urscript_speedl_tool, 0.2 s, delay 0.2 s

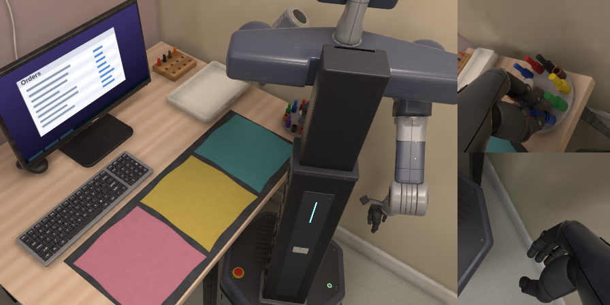R 589 1340 855, -4 96 -29, 12 30 95, 30, tips 15 24 125, 21 69 125, 4 69 125, -12 70 122, -28 72 109. L 348 1059 1101, -3 100 5, 33 6 -94, 3, tips 15 -37 124, 23 -55 126, 6 -56 125, -10 -42 56, -22 -42 51. Base. Camera 1843, 3 74 67, 100 -4 0

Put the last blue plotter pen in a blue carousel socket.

speedl(in_tool([0.000, 0.000, 0.000, 0.00, 0.00, 0.00]), a=5) # right
rq_move(177) # right
set_thumb([0.000, 0.000, 0.000]) # right
set_index([0.000, 0.000, 0.000]) # right
set_middle([0.000, 0.000, 0.000]) # right
set_ring([0.000, 0.000, 0.000]) # right
set_little([0.000, 0.000, 0.000]) # right
speedl(in_tool([0.000, 0.000, 0.000, 0.00, 0.00, 0.00]), a=5) # left
rq_move(238) # left
set_thumb([-0.003, 0.025, 0.004]) # left
set_index([0.002, -0.023, 0.003]) # left
set_middle([0.000, -0.023, 0.003]) # left
set_ring([0.000, 0.000, 0.000]) # left
set_little([0.000, 0.000, 0.000]) # left
set_base([0.000, 0.000, 0.00])
